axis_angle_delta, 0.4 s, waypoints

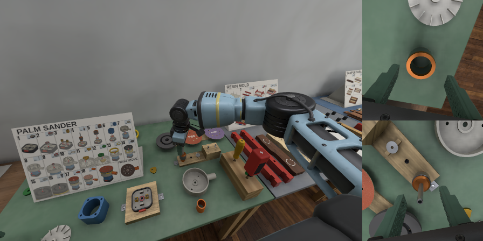R 558 -139 105, 1 -2 -100, -87 50 -1, 50. L 370 459 80, -1 0 -100, -100 0 1, 69. Base. Head -16 36. Camera 167 -24 566, 77 -22 -59, -28 -96 0

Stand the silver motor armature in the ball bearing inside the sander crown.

right position: -0.2 -0.4 -4.7; rotation: 0.85 -0.26 -0.46 0.1
left position: 0.0 0.0 -0.1
base: 0.0 0.0 0.0
